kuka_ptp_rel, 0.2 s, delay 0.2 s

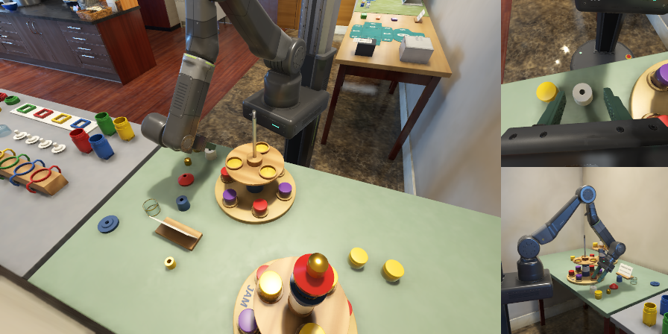R joints -4 58 86 -5 79 -5, 433 -60 85, -67 -14 -73, -21 98 0, 59. Torso joints 458. Base. Camera 800 498 626, -51 -48 -72, -66 75 -3

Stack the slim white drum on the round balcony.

PTP_REL {A1 0.01, A2 0.08, A3 -0.13, A4 0.00, A5 0.04, A6 -0.01}
